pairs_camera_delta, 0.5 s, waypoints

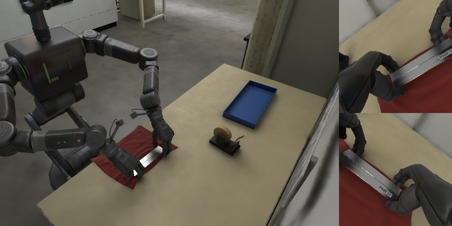R -142 235 925, 12 67 73, 86 31 -41, 39, tips 15 17 125, 24 73 125, 6 69 125, -10 41 57, -21 40 52. L -42 163 1012, -11 84 53, -69 -45 57, 38, tips 16 -20 124, 24 -73 125, 6 -72 125, -10 -43 56, -22 -41 51. Base. Camera 1592, 0 -76 -64

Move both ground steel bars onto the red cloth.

R: position x=+0 y=-8 z=-7 rotation rx=+0.1 ry=-0.2 rz=+0.2 grip=-15 thumb thumb_x=+3 thumb_y=+37 thumb_z=-11 index index_x=-2 index_y=-18 index_z=-4 middle middle_x=-1 middle_y=-20 middle_z=-7 ring ring_x=-1 ring_y=+1 ring_z=-1 little little_x=+0 little_y=+1 little_z=-1 | L: position x=+1 y=-10 z=-9 rotation rx=+0.1 ry=+0.1 rz=+0.0 grip=-15 thumb thumb_x=+3 thumb_y=-38 thumb_z=-13 index index_x=-2 index_y=+19 index_z=-5 middle middle_x=+0 middle_y=+20 middle_z=-7 ring ring_x=+0 ring_y=-1 ring_z=+0 little little_x=+0 little_y=+0 little_z=+0 | base forward=+0 left=+0 turn_left=+0.0
